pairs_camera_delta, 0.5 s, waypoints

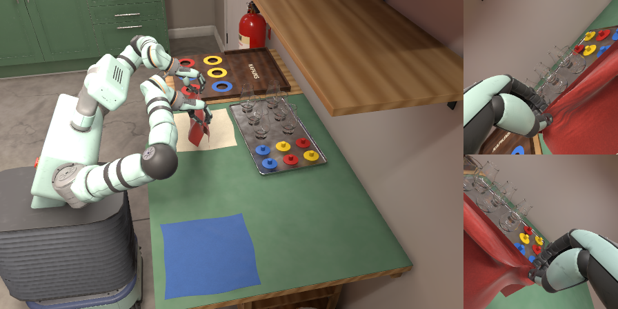R -95 -106 1322, 26 71 66, 95 -30 -5, 0, tips 14 36 102, 17 48 105, 3 46 104. L -127 -233 1469, 26 71 66, -95 30 5, 0, tips 14 -37 102, 18 -49 105, 3 -49 104. Base. Camera 943, 0 -76 -65

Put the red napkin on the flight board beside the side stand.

R: position x=+0 y=+0 z=+0 thumb thumb_x=+1 thumb_y=+10 thumb_z=-4 index index_x=+0 index_y=-8 index_z=-3 middle middle_x=+0 middle_y=-3 middle_z=-2 | L: position x=+0 y=+0 z=+1 thumb thumb_x=+1 thumb_y=-8 thumb_z=-3 index index_x=+0 index_y=+9 index_z=-3 middle middle_x=+0 middle_y=+3 middle_z=-1 | base forward=+27 left=+154 turn_left=-0.1
